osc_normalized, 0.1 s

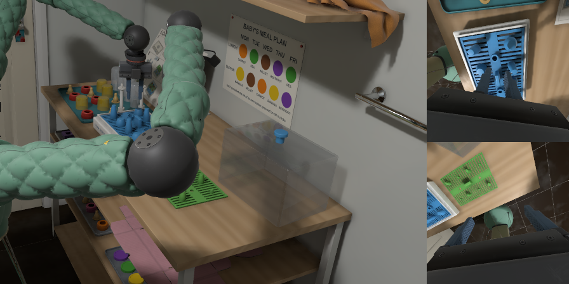R 600 -129 313, 0 0 -100, 0 -100 0, 110. L 584 379 155, 0 0 -100, 99 -12 0, 29. Camera 257 -1306 798, 33 85 -42, 94 -31 10

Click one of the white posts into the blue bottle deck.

[0.000, -0.001, 0.000, 0.000, 0.000, 0.000, -1.00, -0.006, 0.065, 0.007, 0.012, -0.003, -0.106, 0.48]
